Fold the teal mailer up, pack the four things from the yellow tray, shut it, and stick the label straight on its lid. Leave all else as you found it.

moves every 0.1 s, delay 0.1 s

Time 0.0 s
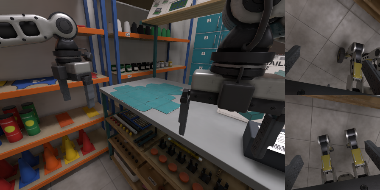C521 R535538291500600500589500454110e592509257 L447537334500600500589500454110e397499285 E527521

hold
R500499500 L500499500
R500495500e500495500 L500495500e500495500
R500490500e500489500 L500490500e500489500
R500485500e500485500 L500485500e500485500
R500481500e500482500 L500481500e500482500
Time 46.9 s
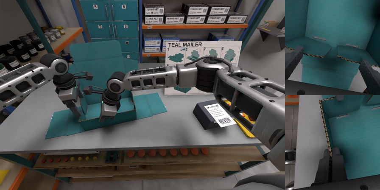C545 R454607320454588488475500597003e549545319 L428600336499600504525504403100e396547270 E485545

L499512497496500499465
L499513496496499499500
L499514497
L501512501
L507514503
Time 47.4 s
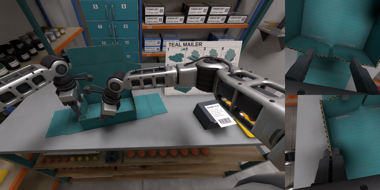C545 R454607321454588488476501597003e549545318 L428602335500600502525502403065e396548269 E485545

L513516505
L510516504
L504516503
hold
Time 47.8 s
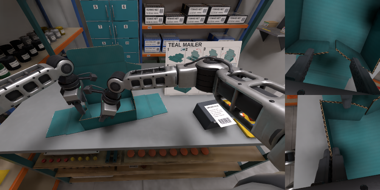C545 R454607321454588488476501597003e549545319 L432602335499600500526500403065e399548272 E485545

hold
R500506500501500500538
hold
R500504501500500500500
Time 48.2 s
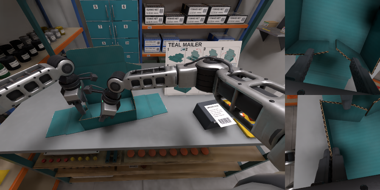C545 R454607321454588488476500597014e549545319 L432602336500600500525500403064e399548272 E485545

hold
R501498503
R510482505500502499500e512486503
R522466509499506498500e523475505
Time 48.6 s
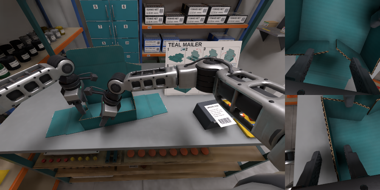C545 R455608321454588488476500597041e550545319 L432602336500600500525500403065e399548272 E485545

R536468516495517495500e531472504
R548479522492530490500e536478500
R556488527489539487500e536482497
R559493530488544486500e534483495
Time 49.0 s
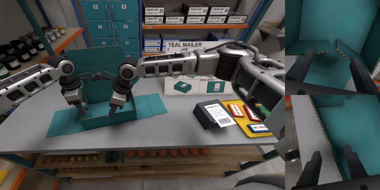C545 R470595326459591495502507600041e563535320 L432602336500600500525500403065e399549272 E485545

R560499532489544486500e530485494
R558503533490543488500
R558509534492541490500
R556514534494538491500
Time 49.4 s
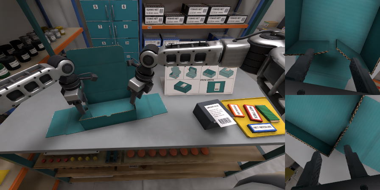C545 R496593339476597501564515576041e576529317 L432602336500600500525500403065e399548272 E485545

R553519533495535492500e519501492
R549524532498530494500e517503492
R542535530505520498500e516510492
R533543526510511501500
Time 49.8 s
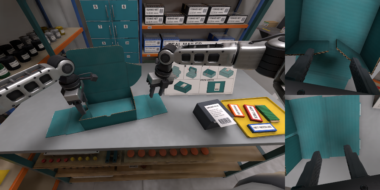C545 R519600353488599504594510532041e585530313 L432602336500600500525500403065e399548272 E485545

R519530516508504501500
R506512506
hold
hold
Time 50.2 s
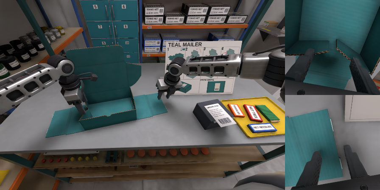C545 R529612359488598515597509523041e590534311 L432602336500600500525500403065e399548272 E485545

R499501502
hold
R498502503
R498502504
R498502504
